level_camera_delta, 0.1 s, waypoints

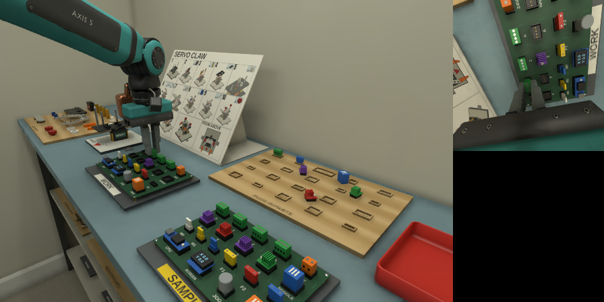R -191 270 678, 0 100 0, -75 0 -66, 12. Camera 313, 0 38 93, 100 0 0

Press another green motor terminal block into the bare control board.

R499514499500499500488
